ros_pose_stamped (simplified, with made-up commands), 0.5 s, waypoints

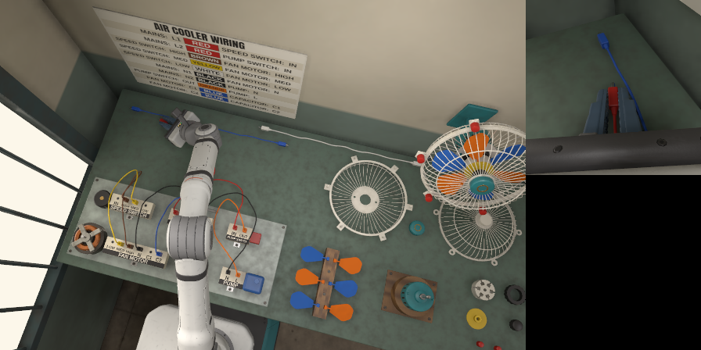R 729 321 15, 27 81 -52, 95 -31 0, 11. Base. Camera 294 -116 1255, 26 6 -96, 24 -97 0
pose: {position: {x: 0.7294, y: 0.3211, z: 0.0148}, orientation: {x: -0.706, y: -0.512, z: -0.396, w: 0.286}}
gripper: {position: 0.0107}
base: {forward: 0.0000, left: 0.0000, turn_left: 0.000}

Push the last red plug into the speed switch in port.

pose: {position: {x: 0.7109, y: 0.3250, z: 0.1066}, orientation: {x: -0.645, y: -0.637, z: -0.379, w: 0.186}}
gripper: {position: 0.0001}
base: {forward: 0.0002, left: 0.0000, turn_left: 0.000}
